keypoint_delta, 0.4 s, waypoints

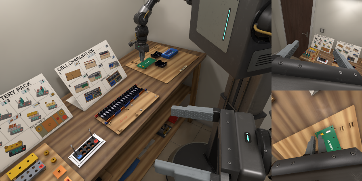R -22 664 1165, -7 100 -7, -56 1 83, 10. L 35 254 184, -94 7 34, 34 5 94, 110. Base. Camera 759, -6 63 77, 99 10 0

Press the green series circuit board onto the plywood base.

R528517578525502516515502508 L500500500 B500500500
